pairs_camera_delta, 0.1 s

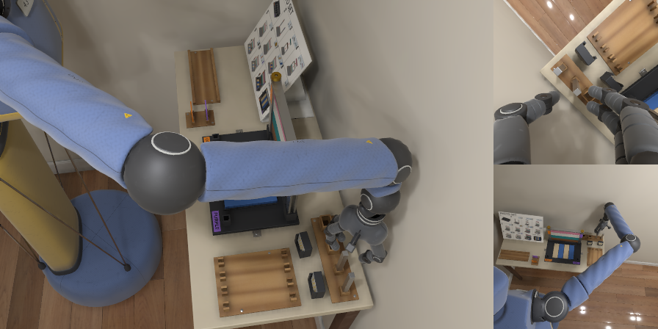R 259 208 1132, -4 56 83, -80 -52 30, 49, tips 0 -40 177, 15 31 178, -15 31 178. Base. Camera 2066, 0 -58 -81

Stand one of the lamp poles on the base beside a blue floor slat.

position x=+2 y=+5 z=+6 rotation rx=-0.4 ry=+0.5 rz=-0.5 grip=-6 thumb thumb_x=+0 thumb_y=+5 thumb_z=-1 index index_x=+0 index_y=-5 index_z=-1 middle middle_x=+0 middle_y=-5 middle_z=-1 | base forward=+0 left=+0 turn_left=+0.0
